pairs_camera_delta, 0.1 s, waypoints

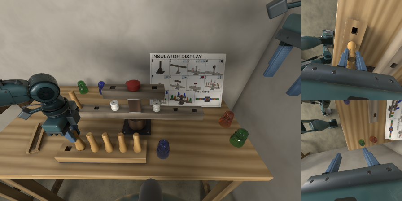R 297 -47 297, 0 76 65, 1 -65 76, 66. L -277 127 476, 0 77 64, 0 -64 77, 21. Base. Head 0 40. Camera 533, 0 -76 -64

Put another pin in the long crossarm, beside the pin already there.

R: position x=-1 y=+0 z=+1 rotation rx=-0.1 ry=-0.1 rz=+0.1 | L: position x=+3 y=-61 z=-24 grip=-6 | base forward=+0 left=+0 turn_left=+0.0 | head pan=+0.2 tilt=+0.1
